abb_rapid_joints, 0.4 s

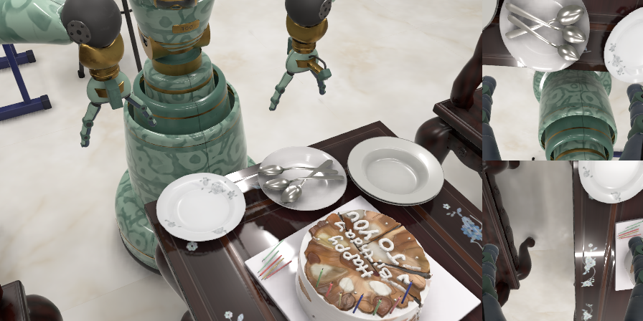R joints 99 62 -80 111 -89 98 139, 411 -226 291, 0 0 -100, 0 100 0, 83, tips 0 -50 96, 0 49 97. L joints 129 30 -126 111 105 -62 160, 404 81 242, 0 0 -100, 0 -100 0, 83, tips 0 50 96, 0 -49 97. Torso joints 171. Camera 944 -296 728, -64 32 -70, 45 90 0
T_ROB_R: MoveAbsJ [99.4,61.8,-79.6,110.7,-88.5,97.8,138.8], vmax, fine, tool0;
T_ROB_R: g_MoveTo 83.2;
T_ROB_R: Set_thumb [0.0,-49.5,96.4];
T_ROB_R: Set_index [0.0,49.0,96.9];
T_ROB_L: MoveAbsJ [128.6,29.8,-126.5,111.2,105.0,-61.9,160.3], vmax, fine, tool0;
T_ROB_L: g_MoveTo 83.2;
T_ROB_L: Set_thumb [0.0,49.6,96.4];
T_ROB_L: Set_index [0.0,-49.3,96.7];
Set_torso [171.3];

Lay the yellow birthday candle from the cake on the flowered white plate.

T_ROB_R: MoveAbsJ [103.1,61.9,-77.1,111.3,-85.6,101.6,139.8], vmax, fine, tool0;
T_ROB_L: MoveAbsJ [124.7,33.4,-119.0,112.7,100.4,-68.0,162.9], vmax, fine, tool0;
Set_torso [146.5];
